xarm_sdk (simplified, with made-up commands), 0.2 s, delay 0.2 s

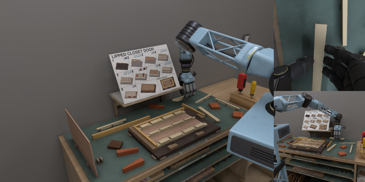R 754 -479 924, -5 1 -100, -97 25 5, 19, tips 0 -24 176, 30 19 178, 0 18 178, -30 17 178. Base. Camera -25 807 1610, 64 -65 -40, -72 -69 -5
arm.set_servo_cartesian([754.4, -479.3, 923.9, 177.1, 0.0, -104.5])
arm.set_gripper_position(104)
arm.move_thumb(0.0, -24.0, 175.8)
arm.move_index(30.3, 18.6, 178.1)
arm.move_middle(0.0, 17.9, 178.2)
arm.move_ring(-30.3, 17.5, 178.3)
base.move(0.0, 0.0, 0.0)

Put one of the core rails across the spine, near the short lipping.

arm.set_servo_cartesian([682.3, -447.0, 961.0, 177.0, -0.2, -94.7])
arm.set_gripper_position(23)
arm.move_thumb(0.0, -8.4, 170.6)
arm.move_index(30.3, 11.5, 176.0)
arm.move_middle(0.0, 9.4, 175.5)
arm.move_ring(-30.3, 8.9, 175.5)
base.move(0.1, 0.0, 0.0)
